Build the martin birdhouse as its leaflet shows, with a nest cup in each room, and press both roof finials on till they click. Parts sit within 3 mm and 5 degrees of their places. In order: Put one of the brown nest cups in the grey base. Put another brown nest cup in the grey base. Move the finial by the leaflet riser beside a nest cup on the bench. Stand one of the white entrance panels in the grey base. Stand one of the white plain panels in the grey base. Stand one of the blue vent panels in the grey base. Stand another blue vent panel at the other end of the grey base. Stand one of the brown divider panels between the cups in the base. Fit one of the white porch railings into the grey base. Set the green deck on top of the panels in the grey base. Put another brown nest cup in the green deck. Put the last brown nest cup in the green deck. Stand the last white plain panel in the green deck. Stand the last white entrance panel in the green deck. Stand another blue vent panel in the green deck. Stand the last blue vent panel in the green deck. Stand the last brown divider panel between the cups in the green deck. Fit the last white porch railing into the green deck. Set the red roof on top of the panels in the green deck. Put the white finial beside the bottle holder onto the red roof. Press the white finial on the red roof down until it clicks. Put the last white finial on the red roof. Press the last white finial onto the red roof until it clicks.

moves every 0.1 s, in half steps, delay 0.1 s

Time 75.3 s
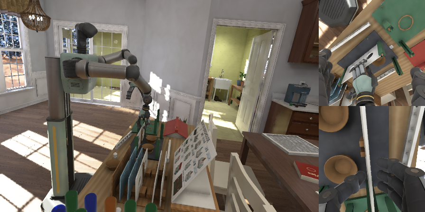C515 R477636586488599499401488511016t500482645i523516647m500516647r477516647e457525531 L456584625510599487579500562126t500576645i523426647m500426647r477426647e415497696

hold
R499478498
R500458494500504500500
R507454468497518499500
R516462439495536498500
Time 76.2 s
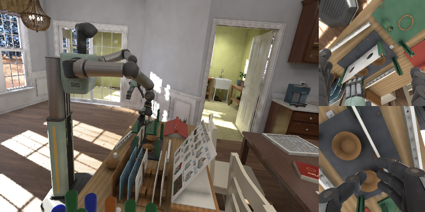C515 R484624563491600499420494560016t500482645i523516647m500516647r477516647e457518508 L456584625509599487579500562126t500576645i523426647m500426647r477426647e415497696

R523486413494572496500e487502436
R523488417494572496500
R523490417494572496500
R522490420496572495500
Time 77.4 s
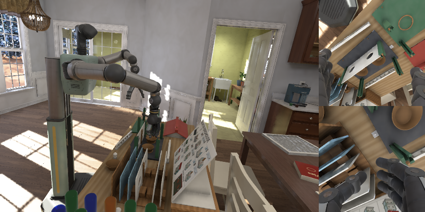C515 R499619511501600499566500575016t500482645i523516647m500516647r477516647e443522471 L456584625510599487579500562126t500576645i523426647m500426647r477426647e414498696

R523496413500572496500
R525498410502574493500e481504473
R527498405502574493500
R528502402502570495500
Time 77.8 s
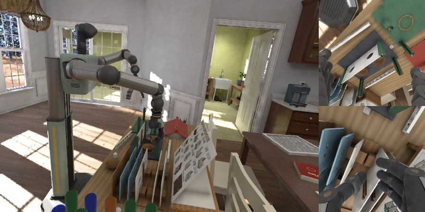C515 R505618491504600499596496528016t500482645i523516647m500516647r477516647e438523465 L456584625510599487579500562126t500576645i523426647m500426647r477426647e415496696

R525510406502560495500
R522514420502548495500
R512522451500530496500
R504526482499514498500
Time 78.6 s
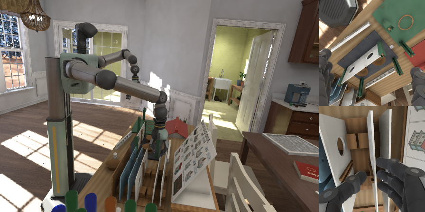C515 R510625473506600499599494490016t500482645i523516647m500516647r477516647e437529463 L456584625509599487579500562126t500576645i523426647m500426647r477426647e415497696

hold
hold
R498496505
hold
R498496505
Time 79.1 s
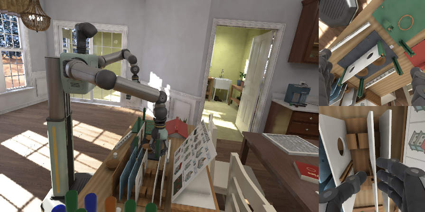C515 R510625474506600499599494490016t500482645i523516647m500516647r477516647e437529463 L456584625509599487579500562126t500576645i523426647m500426647r477426647e415497696

hold
hold
hold
R503528497
R508556493499500498500
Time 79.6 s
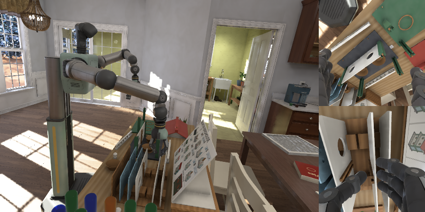C515 R511625474507600499599493490016t500482645i523516647m500516647r477516647e438530464 L456584625510599487579500562126t500576645i523426647m500426647r477426647e415497696

R504562494
R502548499
R498526501
R496506501
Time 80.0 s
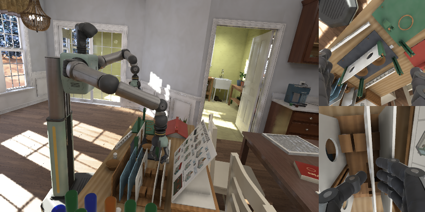C515 R512637473507600499599493490016t500482645i523516647m500516647r477516647e440536467 L456584625509599487579500562126t500576645i523426647m500426647r477426647e415497696

hold
hold
Rt500501500i500498500m500498500r500498500
Rt500504500i500494500m500495500r500495500
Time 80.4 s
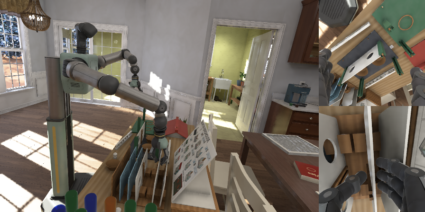C515 R512638473507600499599493490015t500482645i523516647m500516647r477516647e439536467 L456584625510599487579500562126t500576645i523426647m500426647r477426647e415497696

hold
Rt500504501i500494500m500495500r500495500
Rt500504501i500494500m500495500r500495500
Rt500505500i500494500m500495500r500495500
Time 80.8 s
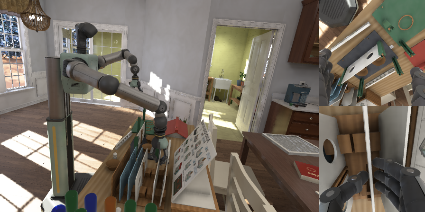C515 R512638473507600499599493490006t500486645i523509647m500510647r477510647e439536467 L456584625509599487579500562126t500576645i523426647m500426647r477426647e415497696

Rt500503500i500498500m500495500r500495500
Rt500506497i500496498m500498499r500498499
Rt500516492i500491495m500493496r500493496
Rt500525486i500486493m500489494r500489494
Rt500526485i500485493m500487494r500487494
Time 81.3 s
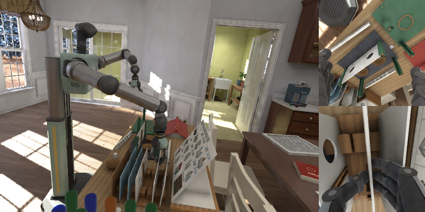C515 R512638473507600499599493490001t500488645i523507647m500507646r477507646e439536467 L456584625509599487579500562126t500576645i523426647m500426647r477426647e415497696

Rm500487494
Rr500487494
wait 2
R498470501
R498440501e500464494
R499420503
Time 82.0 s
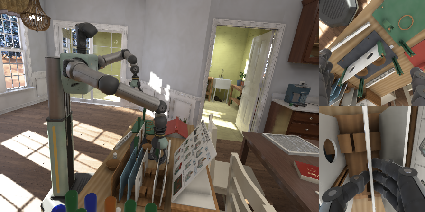C515 R512634473507600499599493490000t500489644i523507647m500507646r477507646e439532466 L456584625509599487579500562126t500576645i523426647m500426647r477426647e415497696

R496410501
R497406503
R498406505e501448504
R501406521e507440514
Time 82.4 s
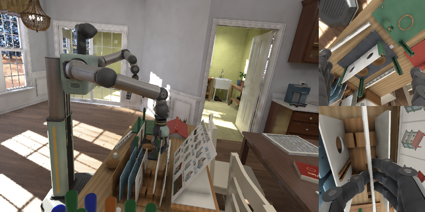C515 R512615473508600499599492490000t500489644i523507647m500507646r477507646e437522463 L456584625510599487579500562126t500576645i523426647m500426647r477426647e415497696

R501406542500498500500e507436519
R500418568498494501500e514440531
R502430593499494498500e520452537
R501452606499494498500e525460546
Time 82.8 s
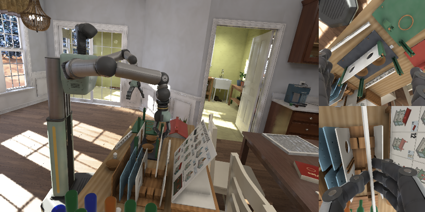C515 R513597484508600499599492493000t500489644i523507647m500507646r477507646e438509467 L456584625510599487579500562126t500576645i523426647m500426647r477426647e415497696

R500464611500492500500e528466554
R501470613500492500500e530476557
R502476614500492500500e531484561
R502480614501492497500e530482566
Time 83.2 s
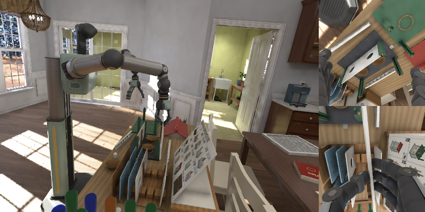C515 R514590508509600499600491498000t500489644i523507647m500507646r477507646e444503478 L456584625509599487579500562126t500576645i523426647m500426647r477426647e415497696

R500484615501492497500e528478571
R499486609e528484575
R500488600502496499500e527494573
R499494577500496500500e519500559
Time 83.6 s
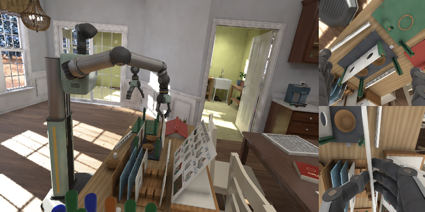C515 R515587532509600500600491503000t500489644i523507647m500507646r477507646e449500492 L456584625510599487579500562126t500576645i523426647m500426647r477426647e415497696

R500496551
R498496522
hold
hold
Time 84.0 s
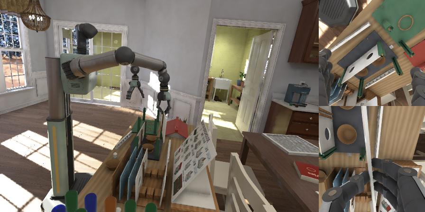C515 R515586541509600500599491504000t500489644i523507647m500507646r477507646e450499498 L456584625509599487579500562126t500576645i523426647m500426647r477426647e415497696

R497498499
hold
hold
hold
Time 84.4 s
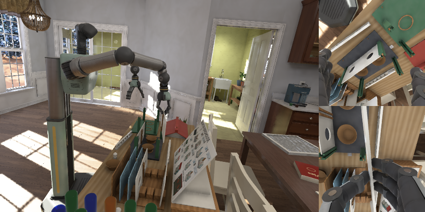C515 R515586541509600500599491504000t500489644i523507647m500507646r477507646e450499498 L456584625510599487579500562126t500576645i523426647m500426647r477426647e415497696

hold
hold
B500503498
R497498499 B501513492
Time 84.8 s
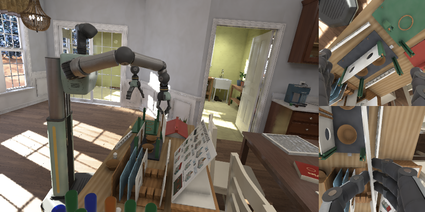C515 R515586541509600500599491504000t500489644i523507647m500507646r477507646e450499498 L456584625509599487579500562126t500576645i523426647m500426647r477426647e415497696

B503527483
B505540474
B507551468
B507557465
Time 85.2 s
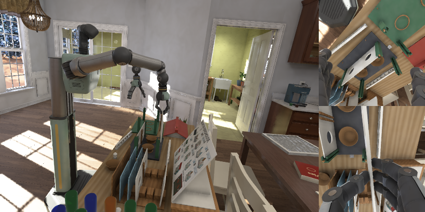C515 R512586545509600500600490497000t500489644i523507647m500507646r477507646e445500507 L459584633509599487583500556126t500576645i523426647m500426647r477426647e423497707

B508560463
B507556464
B507551467
B505543472
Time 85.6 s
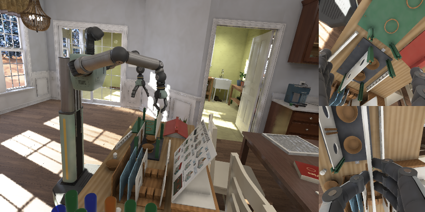C515 R509586553509600498599491486000t500489644i523507647m500507646r477507646e438500521 L466585646507599486588501547126t500576645i523426647m500426647r477426647e438497723

B504531479
B502518488
hold
hold
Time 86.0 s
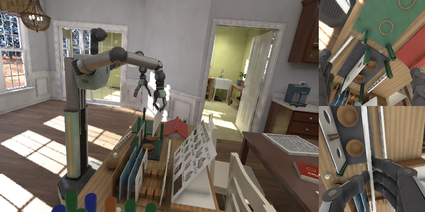C515 R508586556509600498598491482000t500489644i523507647m500507646r477507646e435500526 L469585651506599485590501543126t500576645i523426647m500426647r477426647e444497728

hold
hold
hold
hold
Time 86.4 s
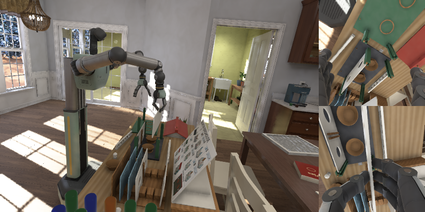C515 R508586554509600498598490482000t500489644i523507647m500507646r477507646e435500526 L468584649507599486590500543126t500576645i523426647m500426647r477426647e444497728

hold
hold
hold
hold
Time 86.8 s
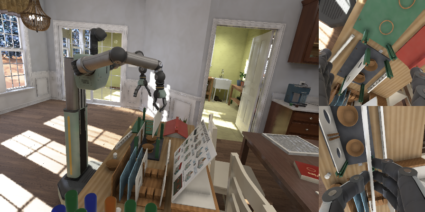C515 R508586555509600498598491482000t500489644i523507647m500507646r477507646e435500527 L468584650506599486590500543126t500576645i523426647m500426647r477426647e444497728

R504496528500498500500
R513496559499496498500
R520502589499494498500
R523508602499492498500
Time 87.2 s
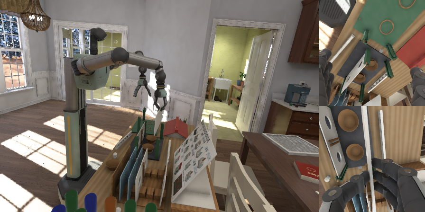C515 R511587566510599498598490485000t500489644i523507647m500507646r477507646e439500534 L468584649507599486590500543126t500576645i523426647m500426647r477426647e444497728

R520522595499492498500
R514536574499494498500e523522564
R507542538501496497500
R500538511
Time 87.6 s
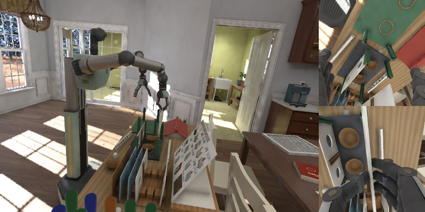C515 R515594582511599498599489490000t500489644i523507647m500507646r477507646e445505547 L468585650506599485590500543126t500576645i523426647m500426647r477426647e444497728

R496524495
hold
hold
R496496501
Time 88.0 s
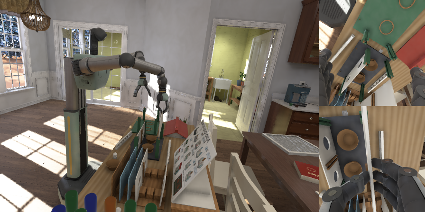C515 R515597581511599499599489490000t500489644i523507647m500507646r477507646e445507546 L468584650506599486590500543126t500576645i523426647m500426647r477426647e444497728

hold
hold
R497496497
hold
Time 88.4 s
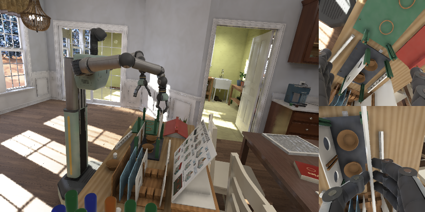C515 R515597582511599499599489490000t500489644i523507647m500507646r477507646e445507546 L468584650506599485590500543126t500576645i523426647m500426647r477426647e444497728

hold
R495498498
hold
hold
R497500499498500501500
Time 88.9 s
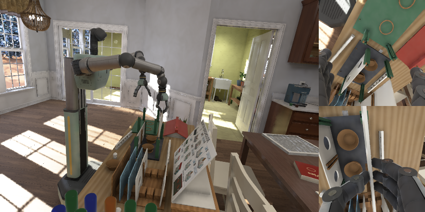C515 R515597581511599499599489490000t500489644i523507647m500507646r477507646e445507546 L468584650506599485590500543126t500576645i523426647m500426647r477426647e444497728

R499504498
R499508498496502500500
R499508498t500524487i500485493r500486493
R497508499
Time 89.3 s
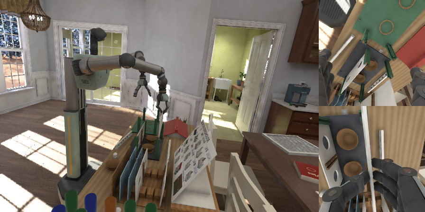C515 R515598581511599497599489489000t500489644i523507647m500507646r477507646e445508547 L468584650506599485590500543126t500576645i523426647m500426647r477426647e444497728

R497510499
R497510499
R497510499
R497508499
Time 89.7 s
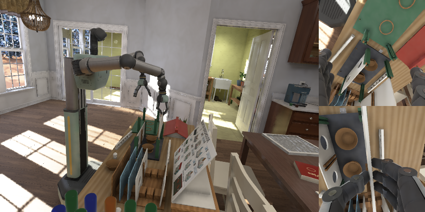C515 R515601581511599497599489489000t500489644i523507647m500507646r477507646e446509548 L468584650506599485590500543126t500576645i523426647m500426647r477426647e444497728

R496504500
R496500500
hold
R497498499498502501500
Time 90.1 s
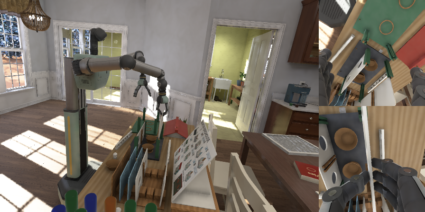C515 R515602581511599497599489489000t500489644i523507647m500507646r477507646e446510547 L468584650506599485590500543126t500576645i523426647m500426647r477426647e444497728

hold
hold
R497526497
R495554498
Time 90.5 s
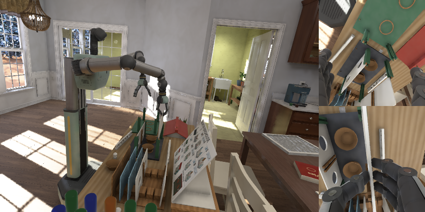C515 R516603581511599496599489488000t500489644i523507647m500507646r477507646e446511548 L468584650506599485590500543126t500576645i523426647m500426647r477426647e444497728

R495574498
R499582496501498497500e508552510
R497586497e506552515
R495584498e506554517
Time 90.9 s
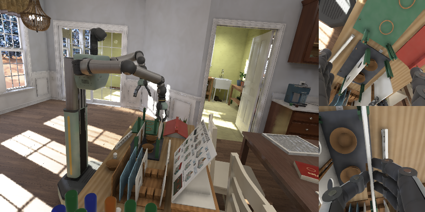C515 R516620581511599496599489489000t500489644i523507647m500507646r477507646e448522550 L468584650506599485590500543126t500576645i523426647m500426647r477426647e444497728

R496572500e505550519
R495556498
R495538498
R495520498
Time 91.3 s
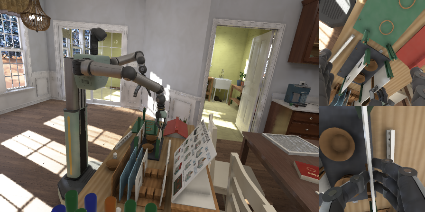C515 R516635581511599496599488489000t500489644i523507647m500507646r477507646e448530552 L468585650507599485590500543126t500576645i523426647m500426647r477426647e444497728

R495508498
hold
hold
hold
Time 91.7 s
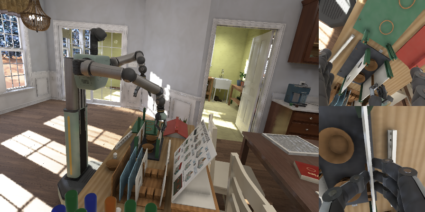C515 R516636581512599496599488489001t500489645i523507647m500507646r477507646e448531552 L468584650506599485590500543126t500576645i523426647m500426647r477426647e444497728

Rt500512495i500492497m500493497r500493497
R495498498t500501500i500499500m500499500r500499500
Rt500499500i500501500m500501500r500501500
R495496498
Rt500499499i500500499m500501499r500501499
Ri500500499
Rt500495499i500505499m500505499r500505499
Rt500494500i500508499m500507500r500507500
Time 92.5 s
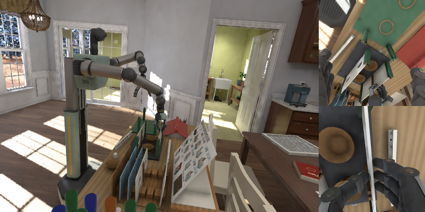C515 R515636581511599496599488489006t500486644i523510647m500510646r477511646e448530552 L468584650506599485590500543126t500576645i523426647m500426647r477426647e444497728

hold
Rt500498501i500504501m500503501r500503501
R498490501i500501501
R498470501
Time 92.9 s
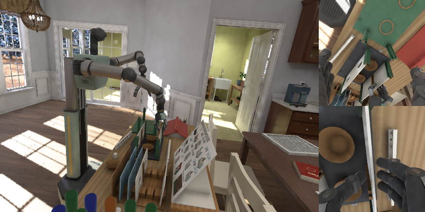C515 R515636581511599496599488489016t500482645i523517647m500516647r477516647e448530552 L468584650507599485590500543126t500576645i523426647m500426647r477426647e444497728

R493456488
R482456464
R470464434501500502500
R461468410e475464420
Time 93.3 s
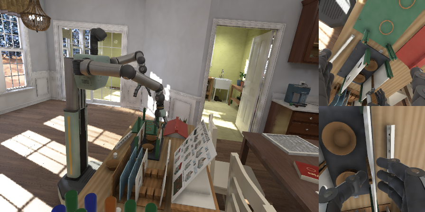C515 R512627574511599496599488489016t500482645i523516647m500516647r477516647e446524542 L468584650506599485590500543126t500576645i523426647m500426647r477426647e444497728

R456472397
R453476394501500502500
R453480394501500504500
R452484392e452482422
